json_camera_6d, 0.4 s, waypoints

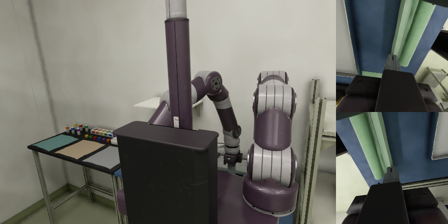R 423 309 975, 6 96 28, 52 -27 81, 2. L 301 297 1047, 7 96 27, -51 26 -82, 2. Base. Camera 1480, -6 -96 -27
{"right": {"position": [0.423, 0.309, 0.975], "rotation": [-0.851, -0.096, 0.517, 0.522, -0.268, 0.810], "gripper": 0.002}, "left": {"position": [0.301, 0.297, 1.047], "rotation": [0.858, 0.078, -0.507, -0.509, 0.265, -0.819], "gripper": 0.002}, "base": [0.000, 0.000, 0.000]}

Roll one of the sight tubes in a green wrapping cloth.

{"right": {"position": [0.408, 0.308, 0.943], "rotation": [-0.856, -0.093, 0.508, 0.514, -0.258, 0.818], "gripper": 0.004}, "left": {"position": [0.285, 0.295, 1.020], "rotation": [0.858, 0.086, -0.506, -0.509, 0.268, -0.818], "gripper": 0.004}, "base": [0.000, 0.000, 0.000]}
